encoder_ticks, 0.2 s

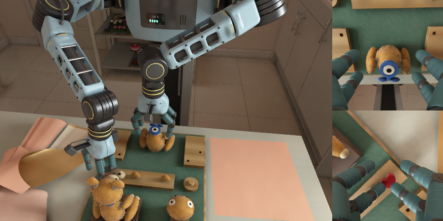R joints 97 17 -126 70 -83 62 6, 584 -148 68, 15 -14 -98, -69 -72 0, 34, tips 18 -25 131, 19 25 131, -19 12 129, -19 -11 129. L joints 107 9 -119 88 -71 65 -21, 463 -3 134, 1 -1 -100, -3 -100 1, 76, tips 19 46 131, 19 -46 131, -19 -46 131, -19 46 131. Torso joints 675. Base. Camera 991 93 676, -75 -8 -66, -11 99 0
3155,2237,618,2843,1098,2757,2120,34,18,-25,131,19,25,131,-19,12,129,-19,-11,129,3271,2151,692,3050,1241,2785,1808,76,19,46,131,19,-46,131,-19,-46,131,-19,46,131,675,0,0,2048

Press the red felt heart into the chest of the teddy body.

3212,2317,616,2985,1053,2705,2111,34,18,-25,132,19,25,131,-19,-1,123,-19,2,123,3280,2179,678,3009,1204,2773,1765,78,19,47,131,19,-47,131,-19,-47,131,-19,47,131,675,0,0,2048
